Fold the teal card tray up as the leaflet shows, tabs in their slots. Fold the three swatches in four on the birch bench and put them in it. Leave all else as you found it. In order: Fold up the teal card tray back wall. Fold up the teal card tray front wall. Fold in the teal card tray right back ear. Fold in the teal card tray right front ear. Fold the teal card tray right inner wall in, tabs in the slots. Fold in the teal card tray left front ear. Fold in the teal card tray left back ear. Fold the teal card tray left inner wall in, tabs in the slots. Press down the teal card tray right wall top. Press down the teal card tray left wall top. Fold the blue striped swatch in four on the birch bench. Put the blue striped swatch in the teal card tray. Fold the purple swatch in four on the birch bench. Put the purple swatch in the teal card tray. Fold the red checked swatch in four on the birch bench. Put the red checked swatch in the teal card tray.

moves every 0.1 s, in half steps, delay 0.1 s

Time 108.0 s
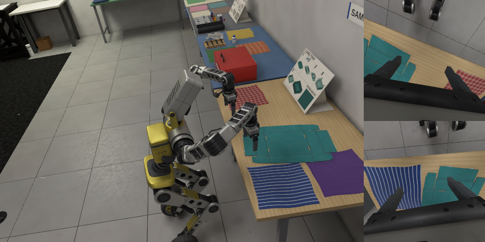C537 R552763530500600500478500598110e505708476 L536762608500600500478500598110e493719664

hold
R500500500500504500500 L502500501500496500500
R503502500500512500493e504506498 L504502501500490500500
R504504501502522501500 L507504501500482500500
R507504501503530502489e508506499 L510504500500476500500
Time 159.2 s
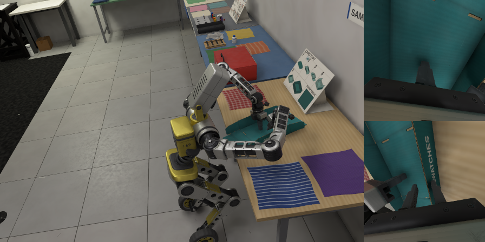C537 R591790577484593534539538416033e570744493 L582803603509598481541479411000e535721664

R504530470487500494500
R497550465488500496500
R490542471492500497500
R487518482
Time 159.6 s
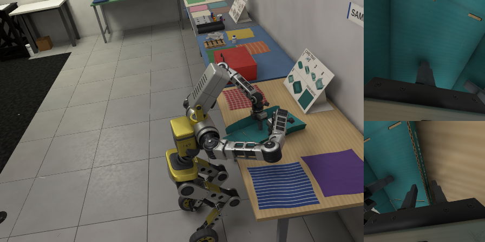C537 R590797571488596527540529413036e568745490 L582803603509598481541479411000e535721664

R491506493
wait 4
R503502500
R504504498
hold
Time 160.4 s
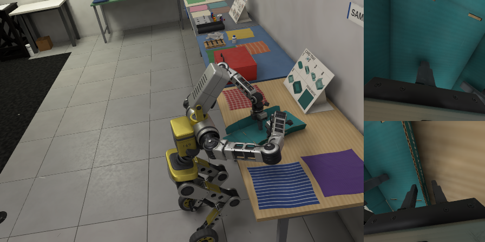C537 R589798570488596526540529413036e568745489 L582803603509598481541479411000e535721664

hold
hold
R503502500496500499486 L500514497
R503502500494500498473 L500510497
L500504497
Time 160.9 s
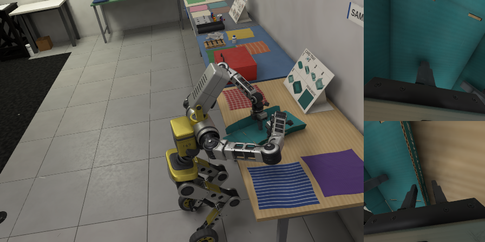C537 R590798570489596525540527413010e568745490 L582803603509598481541479411000e535721664

R500500500498500499491 L500494497500500500500
L500476497
L501456498
L500440500
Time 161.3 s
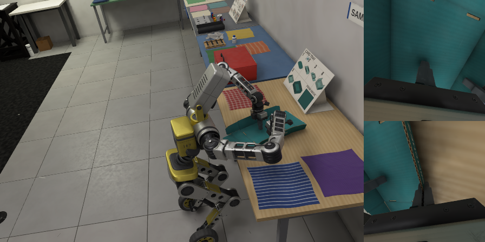C537 R590798570489597523540526412002e568744490 L582800603509598482541480411000e534719664

R500500500502500501500 L500436500
R500496497506500502500 L500450503
R501490496511498506500 L498464506
R505488497512494507500 L494464511
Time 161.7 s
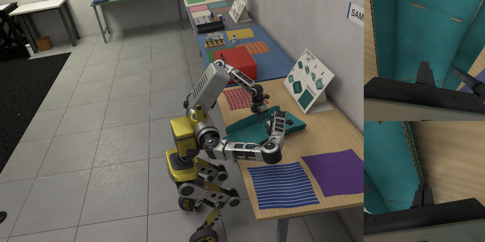C537 R590798569488596526540529413002e567745488 L582788603509598481541479411000e530716666

R510486500513488506500 L492456514
R520486503509480505500 L489456517
R529490505503474502500 L486462517
R529496508502472501500 L485474519499504502500
